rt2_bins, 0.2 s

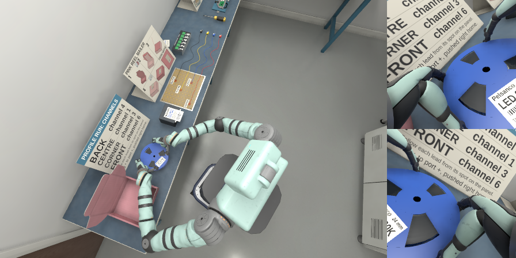R 533 77 11, -2 24 -97, 99 14 1, 81, tips 8 -19 98, 14 94 101, 3 94 103. L 525 222 11, 0 -24 -97, -100 3 -1, 81, tips 9 18 98, 15 -92 102, 3 -95 102. Base. Camera 170 181 1175, 21 -27 -94, -79 -61 0

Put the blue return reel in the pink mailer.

0 128 128 128 128 128 128 0 128 128 128 128 128 128 128 128 128 128 128 128 128 128 128 0 128 128 128 128 128 128 128 128 128 128 128 128
